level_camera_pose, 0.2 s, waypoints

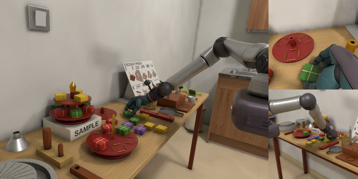R -6 371 939, -53 77 -37, -57 0 82, 24, tips 15 19 124, 15 71 125, 6 44 71, -10 40 63, -21 39 56. Base. Camera 395, 2 25 97, 100 -7 0
R498593485447577463443500582024t500500500i500500500m500500500r500500500l500500500 B500500500

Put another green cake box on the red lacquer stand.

R500584482447577464444500583009t501512498i501488498m500500498r500500498l500500498
